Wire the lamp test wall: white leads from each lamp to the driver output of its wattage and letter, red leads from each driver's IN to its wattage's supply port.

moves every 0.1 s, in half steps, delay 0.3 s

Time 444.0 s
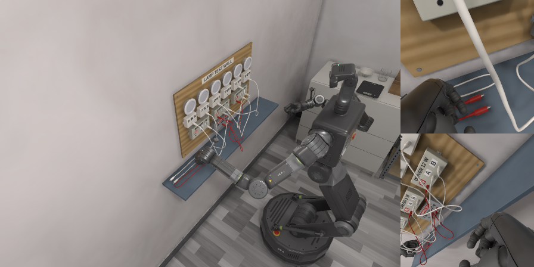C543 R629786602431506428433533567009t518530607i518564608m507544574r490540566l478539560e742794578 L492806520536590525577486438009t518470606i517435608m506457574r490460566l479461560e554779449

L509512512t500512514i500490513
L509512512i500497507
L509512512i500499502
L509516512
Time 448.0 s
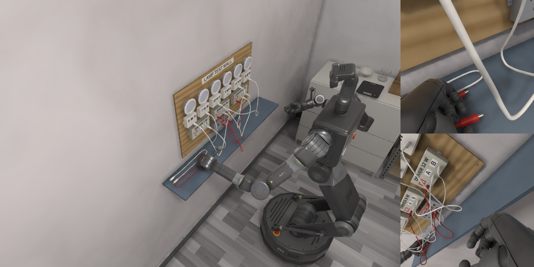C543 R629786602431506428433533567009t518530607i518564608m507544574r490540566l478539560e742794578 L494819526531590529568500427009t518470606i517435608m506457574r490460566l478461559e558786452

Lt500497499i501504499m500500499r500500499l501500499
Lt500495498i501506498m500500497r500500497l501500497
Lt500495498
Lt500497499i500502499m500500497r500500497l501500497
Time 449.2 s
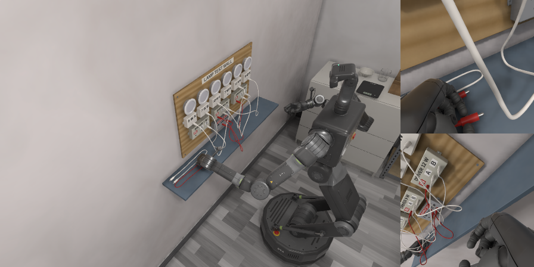C543 R629786602431506428433533567009t518530607i518564608m507544574r490540566l478539560e742794578 L494820526531591529568500427004t518467605i518439607m506456568r490460561l479460555e558786452

Lt501483491i503516491m500500497r499500497l500499498
Lm500500497r499499497l500499498
Ll500499498
L500504500t502484490m500499498r500499498l500499498
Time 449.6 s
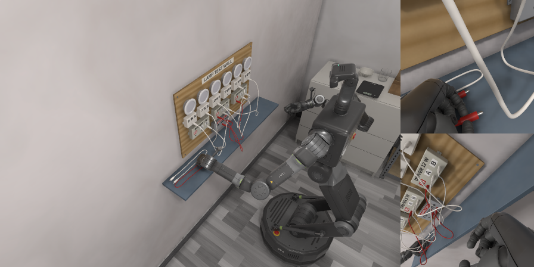C543 R629786602431506428433533567009t518530607i518564608m507544574r490540566l478539560e742794578 L494820526531591529568500427000t518463604i519442606m506457567r490459560l478460554e559786452

L500484500
L500458502
L498454502t501485490m500499499r500499499
L500472502t501489493i502512493m500499498l500500499
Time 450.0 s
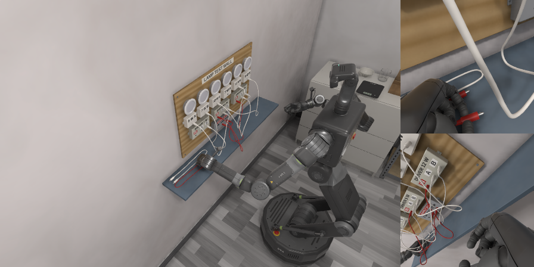C543 R629786602431506428433533567009t518530607i518564608m507544574r490540566l478539560e742794578 L494820526531591529568500427000t519462605i519442607m506456564r490458557l478458552e559786452

Lt500493496i501508496r500499499
Lt500494496i498507496
Lt501494496
hold
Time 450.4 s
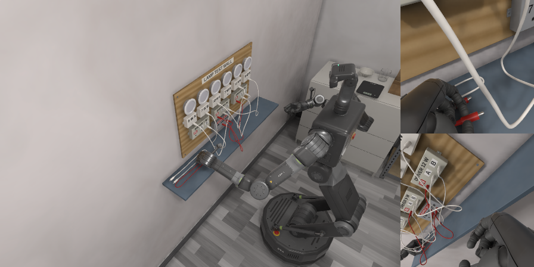C543 R629786602431506428433533567009t518530607i518564608m507544574r490540566l478539560e742794578 L494814526531591529568500427000t518463605i521442607m506455563r490457556l478458551e557785452

hold
L509486476500496498500
L520474451500490496500
L535458429500480490500
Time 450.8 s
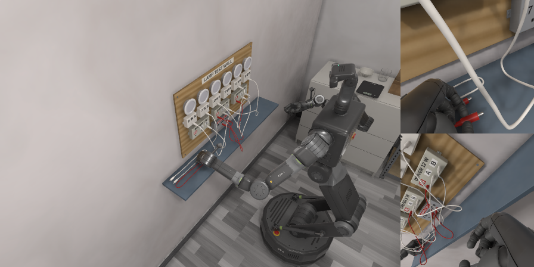C543 R629786602431506428433533567009t518530607i518564608m507544574r490540566l478539560e742794578 L494814526531591529568500427000t518463605i519442607m506455562r490457555l478458550e557785452

L549452428501472484500t501492496i501507496m500500501e540496418
L557452442501460476500t502490495i502509495
L560458467499452472500t502488494i502511494
L561462487499446468500t502487492i503512492
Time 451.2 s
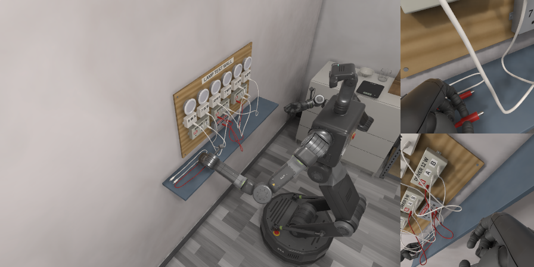C543 R629786603431506428433533567009t518530607i518564608m507544574r490540566l478539560e742794578 L496810520531590530571499430000t518463605i519442607m506455562r490457555l478458550e560784443

L560464497499444468500t502485491i503514491
L558466505501444468500t502483489i504516489
L556466512501444470500t502484490
L553468524501446470500t502482489i504518489
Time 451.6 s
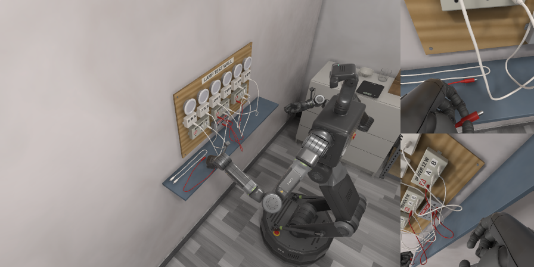C543 R629786602431506428433533567009t518530607i518564608m507544574r490540566l478539560e742794578 L509801511535584542588485456000t518463605i518442607m506455563r490457555l478458550e568783430

L551468534499444468500
L548470544499444468500
L546470550499444468500
L546472552501446470500e460494548
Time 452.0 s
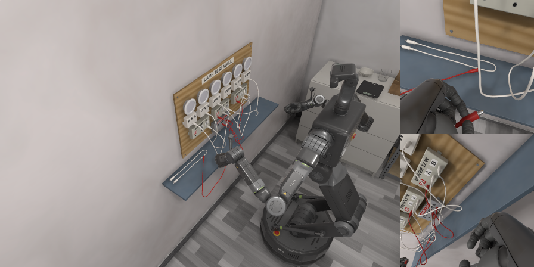C543 R629786602431506428433533567009t518530607i518564608m507544574r490540566l478539560e742794578 L520794513533576556594467490000t519463605i518442607m506455563r490457555l478458550e571785428

L544472552501446470500e448470538
L544472550501446470500e442454535
L544472552501446468500e440454547
L538474554501448470500e445462562
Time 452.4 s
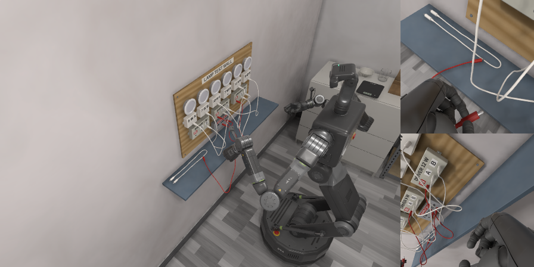C543 R629786602431506428433533567009t518530607i518564608m507544574r490540566l478539560e742794578 L529788522525570567582449524000t518463605i518443607m506455563r490457555l478458550e566786437

L529478559499454474500e451468570
L511484573501470484500e455462572
L490492584500488492500t501485492i503514490e463468570
L473502577500498498500t501490495i502511493m500500499e475480563
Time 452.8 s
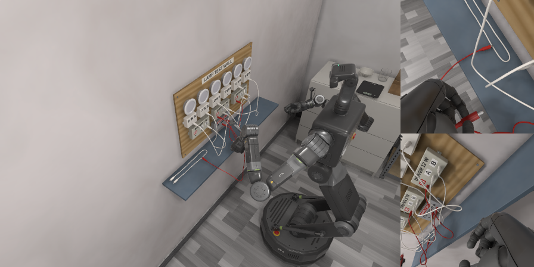C543 R629786602431506428433533567009t518530607i518564608m507544574r490540566l478539560e742794578 L536783531514566574561436546000t518463605i518443607m506455563r490457555l478458550e555778446

L463508562498500500500i502510493e486490553
L456518546498500502500t501488493i502512492e494498540
L452522538498500502500t501486492i503514491
L448524534498500504500t502484491i501516489m500500501
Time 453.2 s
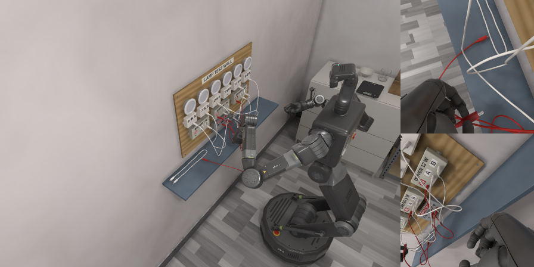C543 R629786603431506428433533567009t518530607i518564608m507544574r490540566l478539560e742794578 L537781547507565575546431556000t518463606i518443607m506455563r490457555l478458550e547772459

L448522534498500504500t504482489i498516489
L452522536498500504500t504481488i501518487
L458524538i503518487
L472524541504500498500t503482489
